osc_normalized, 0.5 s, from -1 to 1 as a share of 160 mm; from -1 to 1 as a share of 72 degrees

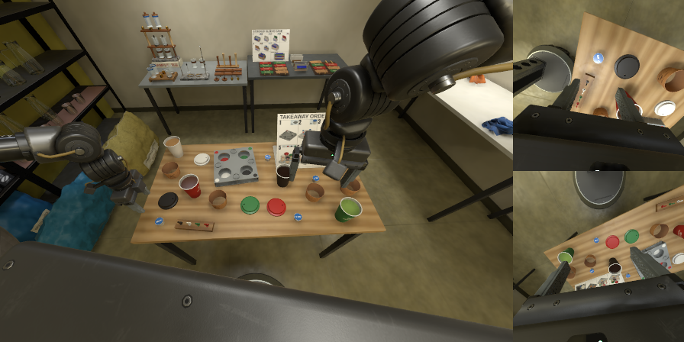R 373 -96 446, 0 0 -100, 0 100 0, 110. L 352 473 205, 0 0 -100, 96 27 0, 66. Base. Camera 122 13 778, 60 9 -79, 15 -99 0

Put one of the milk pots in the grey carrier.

[0.000, 0.000, 0.000, 0.000, 0.000, 0.000, -1.00, -0.058, 0.091, -0.712, 0.002, -0.001, 0.007, 0.01, 0.000, 0.000, 0.000]
